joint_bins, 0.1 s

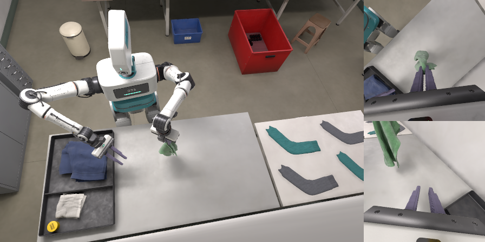R joints -35 128 27 125 94 -15 17, 495 -146 188, 51 54 -67, 72 -69 0, 28. L joints 129 9 -111 53 -56 108 -2, 515 120 356, -3 13 -99, 68 73 8, 7. Torso joints 321. Base. Camera 918 -2 1429, -41 19 -89, 29 95 7

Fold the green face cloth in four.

128 128 128 128 128 128 128 57 128 129 128 126 130 127 137 15 128 128 128 128
